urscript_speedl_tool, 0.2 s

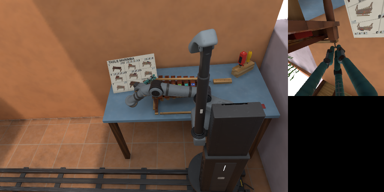R -84 1089 1203, 55 5 83, -71 54 44, 11. Base. Camera 1329, -11 73 68, 99 15 0

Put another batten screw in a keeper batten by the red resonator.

speedl(in_tool([0.004, 0.003, 0.000, 0.00, 0.00, 0.00]), a=5)
rq_move(238)
set_base([0.000, 0.000, 0.00])
